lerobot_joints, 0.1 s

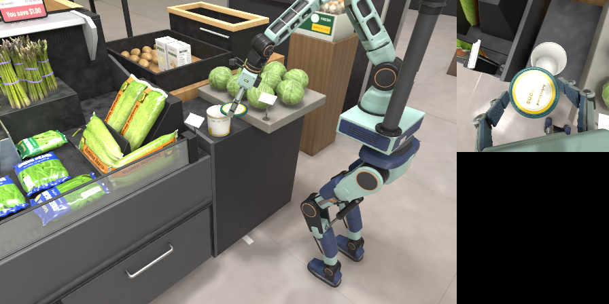R joints -16 32 40 105 133 -35 49, 441 407 968, 31 21 -93, 57 -82 0, 115. Torso joints 353. Camera -410 1216 1584, 60 -55 -58, -67 -74 0
{"j1.pos": -16.0, "j2.pos": 32.2, "j3.pos": 40.0, "j4.pos": 105.2, "j5.pos": 133.2, "j6.pos": -35.2, "j7.pos": 48.8, "grip.pos": 83, "t1.pos": 353.3}

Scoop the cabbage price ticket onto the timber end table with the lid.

{"j1.pos": -20.6, "j2.pos": 27.3, "j3.pos": 39.7, "j4.pos": 112.6, "j5.pos": 133.5, "j6.pos": -33.1, "j7.pos": 56.5, "grip.pos": 76, "t1.pos": 353.8}
